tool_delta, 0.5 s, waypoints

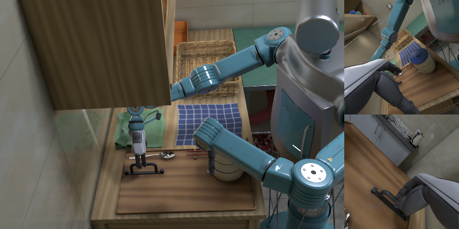R -198 1157 1143, 0 100 0, -2 0 -100, 3, tips 15 35 123, 21 53 124, 4 54 125. L 41 947 944, 0 100 0, 16 0 -99, 96, tips 15 12 123, 21 -104 125, 4 -106 125. Base. Camera 1221, -5 63 78, 100 7 0

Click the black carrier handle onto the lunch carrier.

R500500502500500500497t505537482i498475487m501484492 L500500500t500500500i500499500m500501500 B500500500
